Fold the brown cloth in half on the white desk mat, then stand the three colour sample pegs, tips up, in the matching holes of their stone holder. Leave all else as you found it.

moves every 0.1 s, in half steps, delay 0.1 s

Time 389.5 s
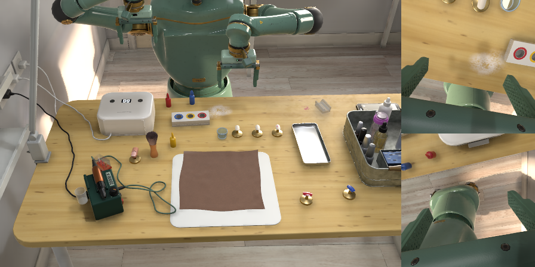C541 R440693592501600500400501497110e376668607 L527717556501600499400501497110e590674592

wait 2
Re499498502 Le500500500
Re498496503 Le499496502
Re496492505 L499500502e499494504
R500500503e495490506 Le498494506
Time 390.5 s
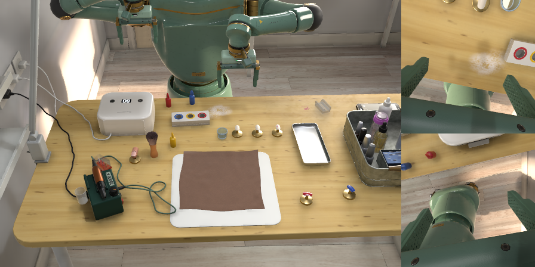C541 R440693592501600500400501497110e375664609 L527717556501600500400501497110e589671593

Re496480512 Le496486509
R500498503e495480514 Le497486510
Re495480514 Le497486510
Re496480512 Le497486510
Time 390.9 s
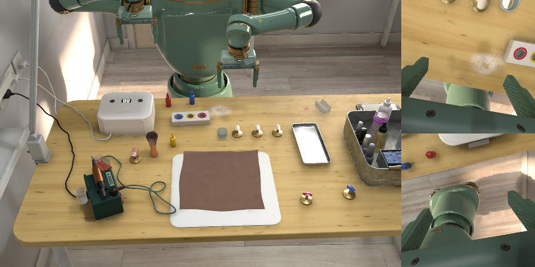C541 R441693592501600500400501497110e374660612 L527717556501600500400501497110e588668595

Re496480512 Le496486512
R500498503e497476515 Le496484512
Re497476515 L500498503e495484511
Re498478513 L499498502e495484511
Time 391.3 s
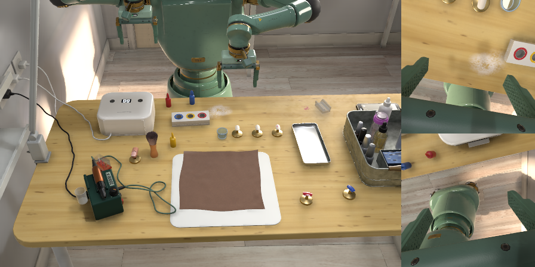C541 R440693592500600500400500498110e373655614 L528717556501600500400501497110e587664597

R500496500e497482510 Le496486509
Re498488509 Le497490508
L500498503
R502496501 L502496501
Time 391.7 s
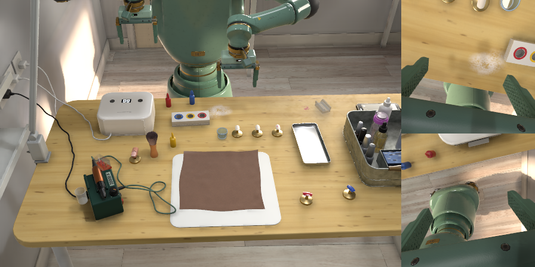C541 R440693592500600500400500498110e373652616 L527717556501600500400501497110e586662599

R500498503
hold
hold
hold
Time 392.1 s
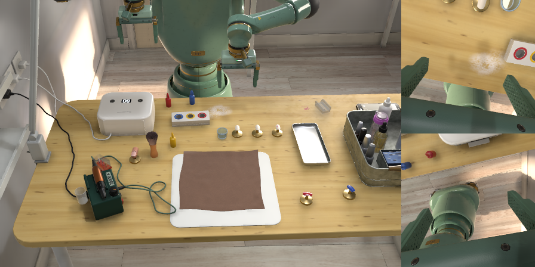C541 R440693592500600500400500498110e373652616 L528717556501600500400501497110e586662599

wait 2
B501500500
B503501500
B505502499
B508503499
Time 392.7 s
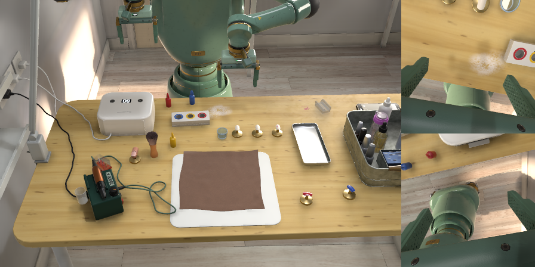C541 R441693591500600500400500498110e374652615 L528717555501600500400501497110e586662598

B510503499
B511503499
B513504499
B515505499
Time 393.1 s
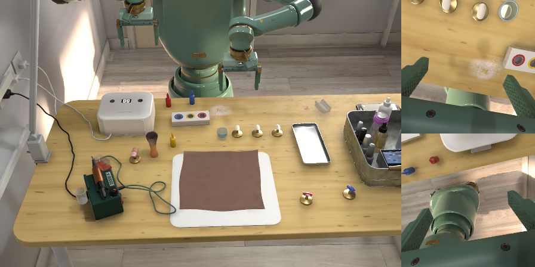C541 R442693587500600500400500498110e375652610 L529717551501600500400501497110e588662593

B516505498
B518505498
R499498502 B519506498
B520507498
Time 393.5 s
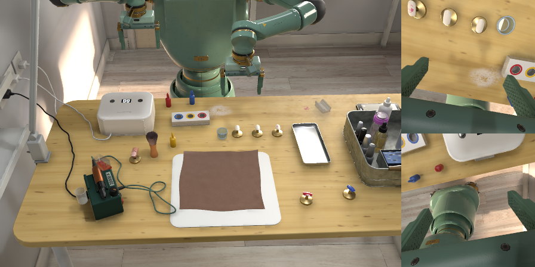C541 R444693580501600500400501499110e377652604 L530717543501600500400501498110e590662585

B521507498
B523507498
B524507497
B524507497
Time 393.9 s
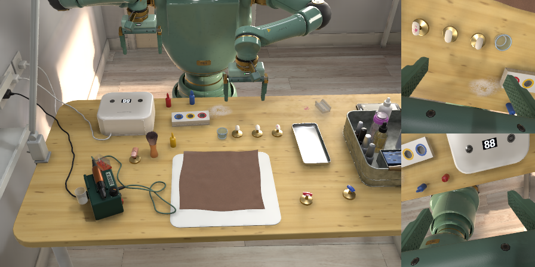C541 R446693571500600500400500499110e379652595 L533717533501600500400501499110e592662575

B523507498
B524508498
B524508497
B524507497
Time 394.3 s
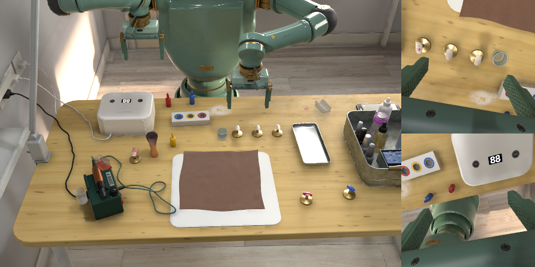C541 R449693561500600500400500500110e382652586 L535717523501600500400501499110e594662564

B523507498
B523507498
B522507498
B521507498
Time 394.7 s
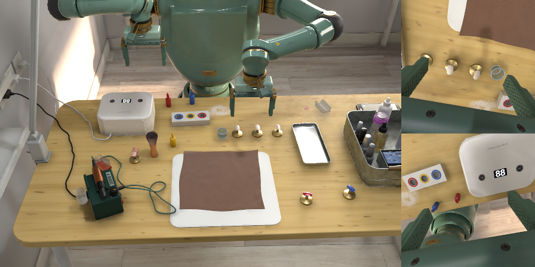C541 R451693552500600500400500501110e385652578 L537717514501600500400501500110e597662554

L499498502 B520506498
B519506498
B517505498
B516505498
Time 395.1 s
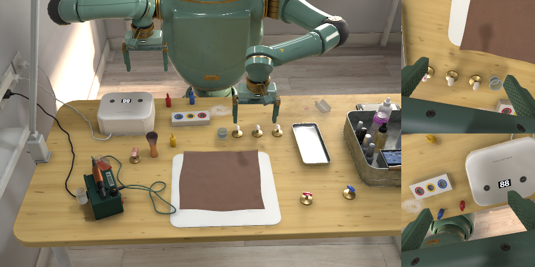C541 R453693544500600500400500501110e387652570 L539717505501600500400501501110e599662546

B514504499
B512504499
B510503499
B508503499
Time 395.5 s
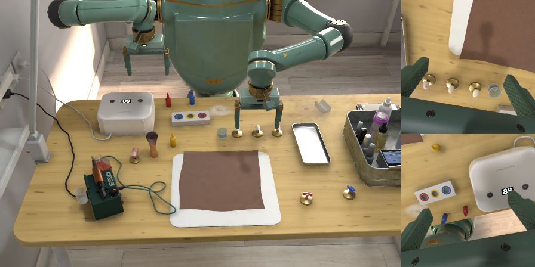C541 R454693539500600500400500502110e388652566 L540717500501600500400501501110e600662540

B507502499
B505501499
hold
hold
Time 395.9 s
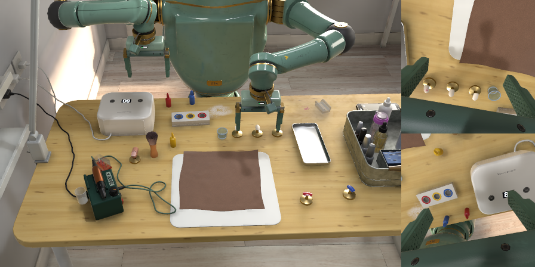C541 R454693537500600500400500502110e388652564 L540717498501600500400501501110e600662538

hold
hold
R503502500500502500460 L500500500500502500460
R514512491500508500460 L499506494500512500460
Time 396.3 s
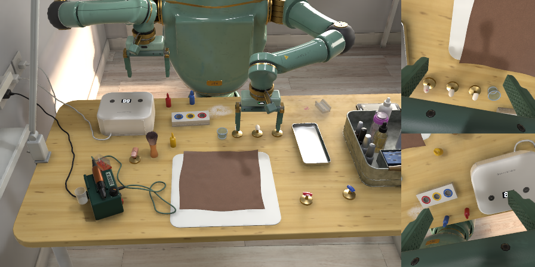C541 R455693537500600500400500502108e388652564 L540717498501600500400501502098e600662538

R533524479500516500460 L498514486500524500460
R556542461503530500466 L497524478500540500472
R576558447503544500500 L496528472499552502500
R585566438501556498500 L496530472499560502500
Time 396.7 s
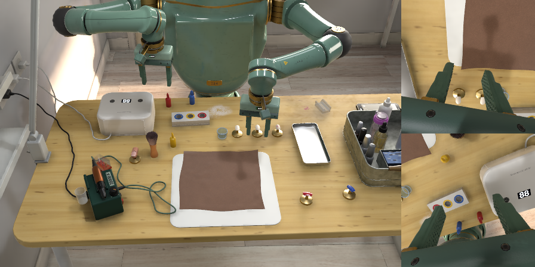C541 R465701530500600502403500523061e397656553 L539721494500600500404500528042e597668537

R585566436501564498500 L496530472499564502500
R573562427501570498500 L495528474499566502500
R560558415500574497500 L497526473497566500500
R541548401500576497500 L496526475498566499500
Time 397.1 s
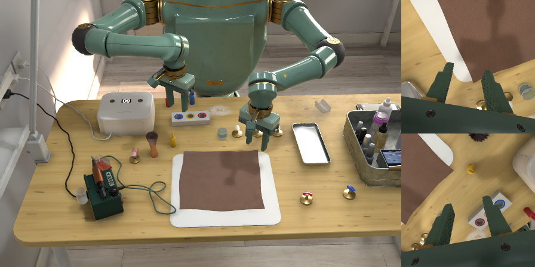C541 R480715515502600503425499566043e413665541 L538728488500600500427500568042e593675535

R522542389501576496500 L496526475498568499500
R505540382499574494500 L495528474499566502500
R498548382498574496500e552542484 L496530475499566502500
R497566399497568498500e552552486 L497532478497562500500
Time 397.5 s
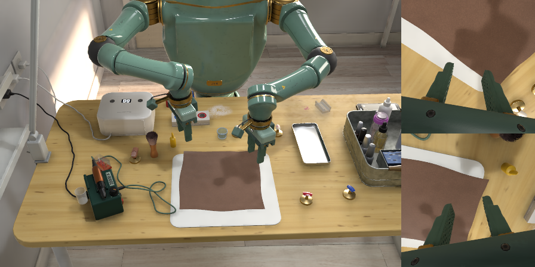C541 R483724491506600503469499595043e425672537 L538734482499600501467499594042e588682535

R501582421497560498500 L497532480498558499500
R504576451497542498500 L498530486498544499500
R505554474497526498500 L499522492497532500500
R503528490 L500512497497516500500
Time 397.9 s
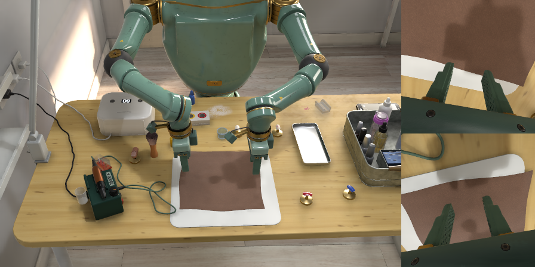C541 R484739480508600501500499600043e433682535 L537740479500600500500500600042e584687535

R500508497497504500500
L499500502500500500500
hold
hold
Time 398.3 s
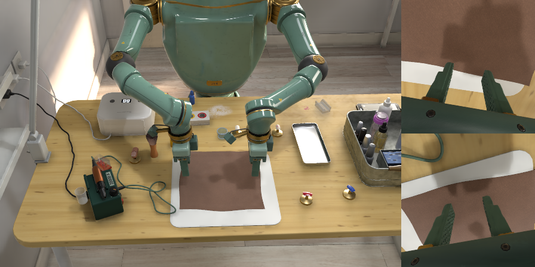C541 R484741479508600500502500600043e434683535 L537741479500600500502500600042e584687535

hold
hold
R499496502 L500496503
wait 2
L500498500
hold
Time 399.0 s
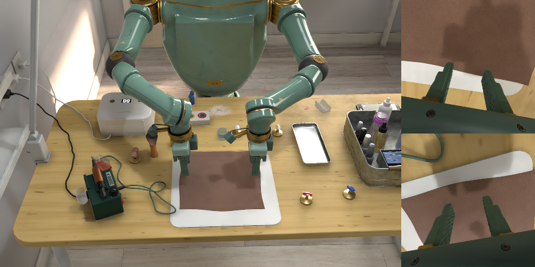C541 R484740479508600500502500600043e433683535 L537740479500600500502500600042e584687535

R500510497 L501508498
R500528493 L505524496
R502540491501500498500 L505534496
R500538493 L504532498498500499500
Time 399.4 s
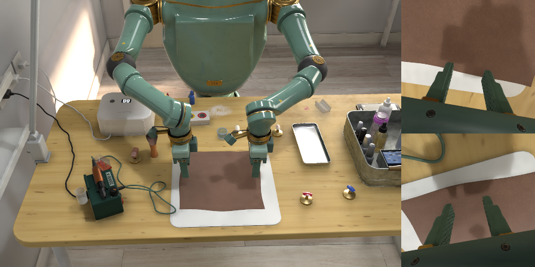C541 R483744478508600500502500600043e436685535 L538744478500600500502500600042e583689535

R501530496 L503528500
R500526500 L502524501
R502520501 L499516502
L500508500
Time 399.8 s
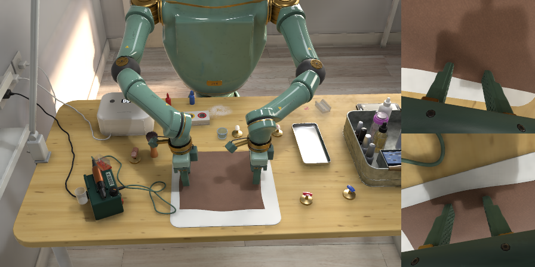C541 R484750477508600500502500600043e437687536 L538750478500600500502500600042e582692536

hold
hold
R499508502500500500490 L500504500500500500490
R499508502500500500490 L500506500500500500490
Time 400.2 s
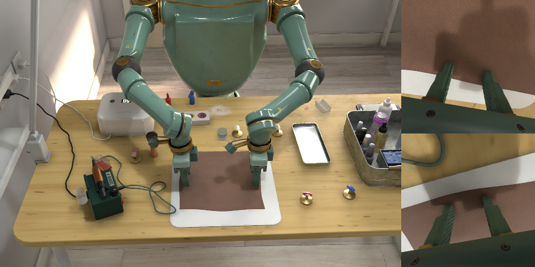C541 R484750477508600500502500600034e437687536 L538750478500600500502500600033e582692536

R500506500500502500490 L500506500500500500490
R500506500500502500490 L500506500500500500490
R500506500500500500490 L501506498500500500490
R498506499500500500490 L501506498500500500490
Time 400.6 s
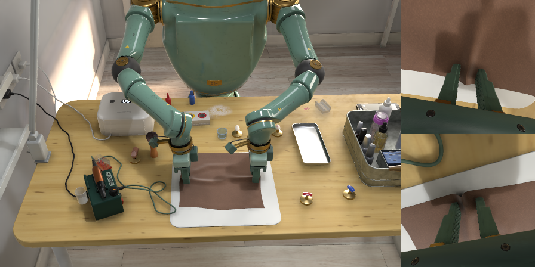C541 R484750478508600500503500600021e437687536 L538750478500600500502500600018e582692536

R498506499500500500490 L501506498500498500491
R498506499500500500493 L500506500500500500493
R499506502500500500494
L502506501500500500495
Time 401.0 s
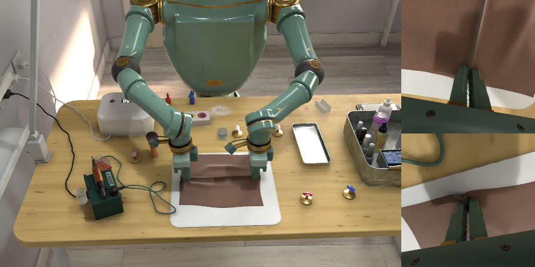C541 R484750477508600500503500600003e437687536 L538750478501600500502500600005e582692536

hold
hold
R499486494499500502500 L504484495
R501464488494498501500 L505462489497498500500
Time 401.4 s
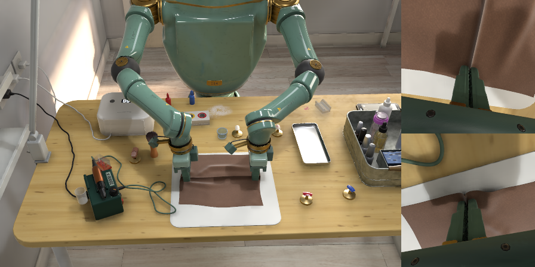C541 R484749477508600499503500600003e437687536 L538749478500600500502500600002e582692535

R504434481490498500495 L509434482494498501500
R505418476487498501500 L508418479493498500500
R506412468484498501500 L510412473491498498500
R508416462484498501500 L512416467490498500500
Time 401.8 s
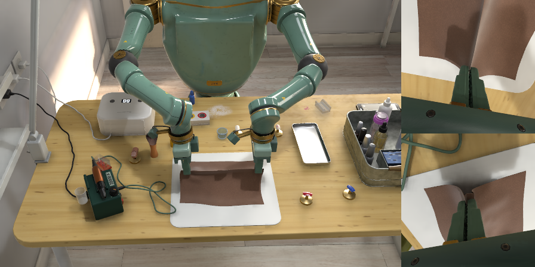C541 R485734472508599491501509600002e436679534 L540734473500600495500505600002e583684534

R513420452477498501500 L514420458486498499500
R515424446470498500500e511476498 L516426452483496500500
R512440449470496500500 L515440456483496500500
R510458460476498499500 L512456464486498499500
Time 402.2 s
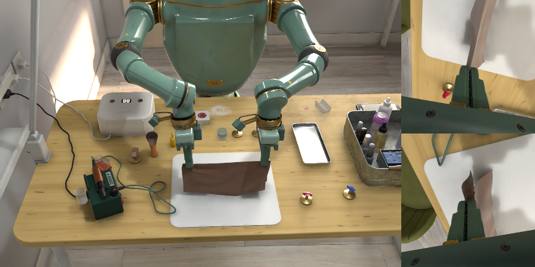C541 R488719461509596474499526596002e440673534 L543719464500599485498515599002e582676532

R505478476 L507478480491498498500
R502490491494500501500 L503492492
R498498499
hold
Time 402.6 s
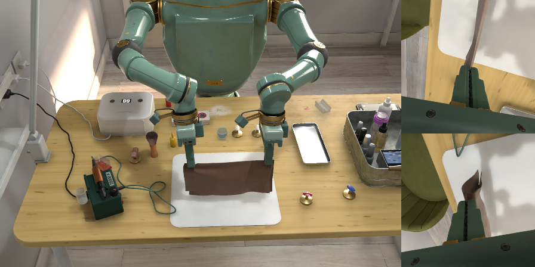C541 R489716458509594468498532595002e440672533 L544716461501598481498519598002e581674532

R498502503 L500502503
R498514509 L500514510498500499500
R498530516497500500500 L500530517496500499500
R500542534496500499500 L502542534490500500500
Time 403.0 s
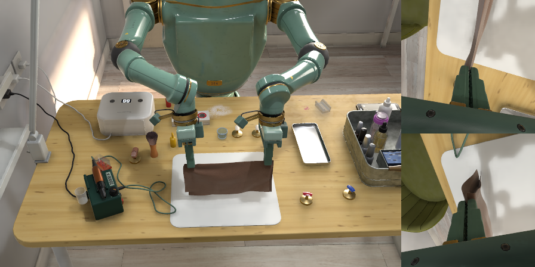C541 R488719460509594467498533594002e438674534 L543719463501598479498521598002e584677533

R500546554493500500500 L501546553487500501500
R499544566493500500500 L500546567487500501500
R498544570493500500500 L499546572488500499500
R497550568496500499500 L500548567488500499500
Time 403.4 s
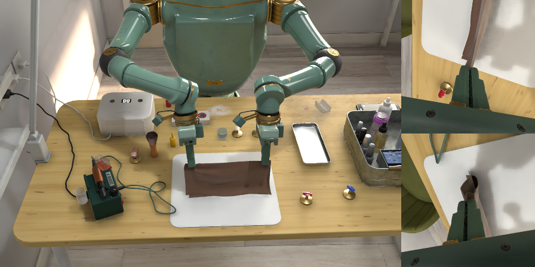C541 R488729472509592462499538592002e426681537 L543729474501595470498530595002e597685538

R498552563494500501500 L500552564487500501500
R499552562494500501500e467526518 L499552562487500501500
R499548559494500501500e469516515 L499548559488500499500
R498542553496500499500e475506511 L500540554488500499500
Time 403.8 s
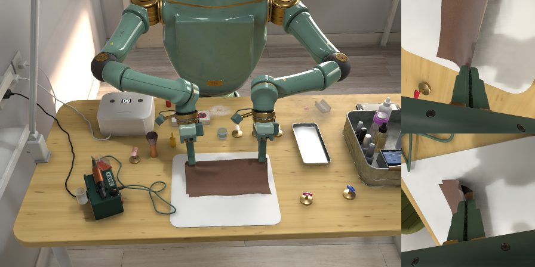C541 R488739484509590458498542591002e419686540 L543739487501592461498539592002e605692544

R497534548496500499500e478500509 L500534547490500500500
R499526542e484500508 L500526540493500500500
R500520534497500500500 L501520533496500499500
R499512522 L502514521496500499500
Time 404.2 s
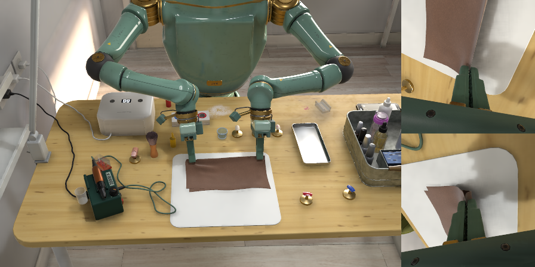C541 R488745492509589456498545589002e416687542 L543745495501589455498545589002e609696548

hold
L500500503500500500500
hold
hold
R499498502500500500540 L502498501500500500540
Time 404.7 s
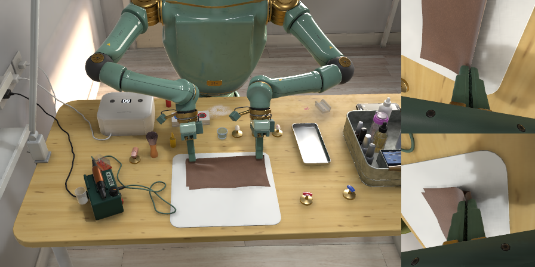C541 R488746493509589455498545589002e415687542 L543746496501589455498545589002e609697548

hold
hold
hold
R502498501 L499498502
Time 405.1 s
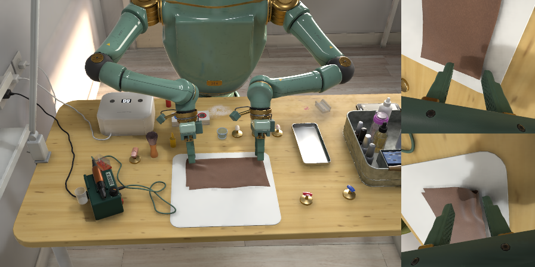C541 R488746493509589456498545589042e415687542 L543746496501589455498545589042e610697548

R501484506 L500482507
R499464514 L501462516
R496434522503498502500 L515438531506500499500
R493410527510494503500 L534422545513500499500
